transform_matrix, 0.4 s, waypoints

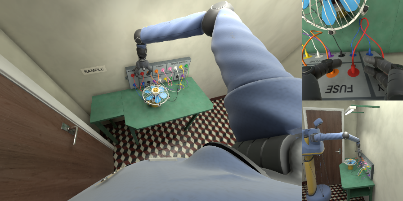R 915 -114 221, 13 0 -99, 5 100 1, 58, tips 0 -40 165, 15 38 166, -15 43 166. Base. Head -12 53. Camera 133 -20 852, 59 -13 -80, -22 -98 0
matrix: -0.990 0.049 0.129 0.915 0.050 0.999 0.004 -0.114 -0.129 0.010 -0.992 0.221; gripper: 0.058; thumb: 0.000 -0.040 0.165; index: 0.015 0.038 0.166; middle: -0.015 0.043 0.166
base: 0.000 0.000 0.000
head: -0.218 0.918

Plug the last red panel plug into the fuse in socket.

matrix: -0.994 -0.088 0.067 0.764 -0.089 0.996 -0.013 -0.157 -0.066 -0.019 -0.998 0.243; gripper: 0.056; thumb: 0.000 -0.040 0.164; index: 0.015 0.039 0.166; middle: -0.015 0.039 0.166
